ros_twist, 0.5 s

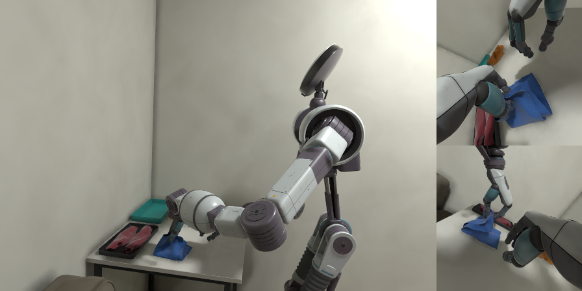R 509 77 73, 47 -7 -88, 87 -13 47, 19, tips 21 38 153, 30 77 154, 6 78 154. L 654 166 77, 30 5 -95, -8 100 2, 0, tips 22 -51 152, 30 -70 154, 6 -65 153. Base. Camera 266 1400 704, 16 -98 -14, -98 -17 6

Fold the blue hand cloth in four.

right_twist: {linear: {x: 0.000, y: 0.000, z: 0.000}, angular: {x: 0.00, y: 0.00, z: 0.00}}
right_gripper: {position: 0.020}
right_thumb: {thumb_x: 0.000, thumb_y: 0.000, thumb_z: 0.000}
right_index: {index_x: 0.000, index_y: 0.000, index_z: 0.000}
right_middle: {middle_x: 0.000, middle_y: 0.000, middle_z: 0.000}
left_twist: {linear: {x: -0.005, y: -0.039, z: -0.018}, angular: {x: 0.19, y: -0.04, z: 0.00}}
left_gripper: {position: 0.000}
left_thumb: {thumb_x: 0.000, thumb_y: 0.000, thumb_z: 0.000}
left_index: {index_x: 0.000, index_y: 0.000, index_z: 0.000}
left_middle: {middle_x: 0.000, middle_y: 0.000, middle_z: 0.000}
cmd_vel: {linear: {x: 0.000, y: 0.000}, angular: {z: 0.000}}
